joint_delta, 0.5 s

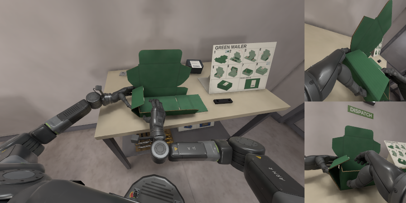R joints 56 12 -98 114 -40 -86 123, 421 124 954, 66 57 -49, 70 -25 67, 72, tips 15 4 124, 21 91 125, 4 90 125, -12 91 121, -27 90 109. L joints 23 57 -31 95 134 -34 -3, 492 210 947, -2 -96 -29, -100 5 -9, 96, tips 15 24 116, 21 -122 114, 4 -120 117, -12 -118 115, -28 -111 97. Torso joints 293. Base. Head 13 45. Camera 90 21 1384, 66 16 -73, 23 -97 -1

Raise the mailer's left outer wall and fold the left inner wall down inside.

R500499503491501508505485t501504500i500500500m500500501r500499501l500500500 L481486515504507514480499t500500500i500503502m500501500r500500500l500499499 B500500500
